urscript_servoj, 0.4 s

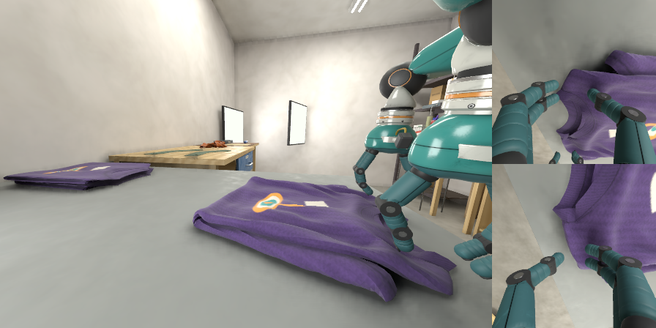R joints 77 123 -74 117 106 -61 -26, 356 -498 42, 3 1 -100, 77 63 3, 31, tips 0 -24 145, 12 24 146, -12 24 146. L joints 152 -16 -94 71 -65 61 150, 223 -316 41, 10 -9 -99, 77 63 2, 42, tips 0 29 145, 12 -31 146, -12 -30 146. Torso joints 386. Base. Head -28 10. Camera 178 -44 167, 87 -46 -17, -47 -88 0
servoj([1.3474, 2.1475, -1.2894, 2.0473, 1.8485, -1.0604, -0.4511]) # right
rq_move(193) # right
set_thumb([0.000, -0.024, 0.145]) # right
set_index([0.012, 0.024, 0.146]) # right
set_middle([-0.012, 0.024, 0.146]) # right
servoj([2.6556, -0.2722, -1.6362, 1.2320, -1.1326, 1.0696, 2.6246]) # left
rq_move(170) # left
set_thumb([0.000, 0.029, 0.145]) # left
set_index([0.012, -0.031, 0.146]) # left
set_middle([-0.012, -0.030, 0.146]) # left
set_torso([0.386])
set_base([0.000, 0.000, 0.0000])
set_head([-0.4893, 0.1757])

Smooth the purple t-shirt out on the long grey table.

servoj([1.3236, 2.1210, -1.3083, 2.0344, 1.8311, -1.0371, -0.4333]) # right
rq_move(195) # right
set_index([0.012, 0.023, 0.146]) # right
set_middle([-0.012, 0.023, 0.146]) # right
servoj([2.6294, -0.2919, -1.6571, 1.2194, -1.1379, 1.0563, 2.6168]) # left
rq_move(165) # left
set_thumb([0.000, 0.031, 0.146]) # left
set_index([0.012, -0.030, 0.146]) # left
set_base([0.000, 0.000, -0.0002])
set_head([-0.4866, 0.1759])
